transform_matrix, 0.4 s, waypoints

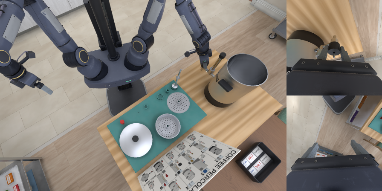R 250 -359 294, 0 0 -100, 64 77 0, 110. L 246 560 118, 12 39 -91, -95 30 0, 39. Base. Camera 680 55 872, -40 8 -91, 27 96 -3
right matrix: -0.768 0.640 0.003 0.250 0.640 0.768 0.000 -0.359 -0.002 0.002 -1.000 0.294; gripper: 0.110
left matrix: -0.272 -0.954 0.122 0.246 -0.872 0.298 0.388 0.560 -0.407 -0.001 -0.914 0.118; gripper: 0.039
base: 0.000 0.000 0.000

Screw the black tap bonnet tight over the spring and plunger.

right matrix: -0.768 0.640 0.002 0.250 0.640 0.768 0.000 -0.359 -0.002 0.002 -1.000 0.294
left matrix: -0.583 -0.771 0.258 0.244 -0.705 0.637 0.310 0.561 -0.404 -0.001 -0.915 0.117; gripper: 0.001
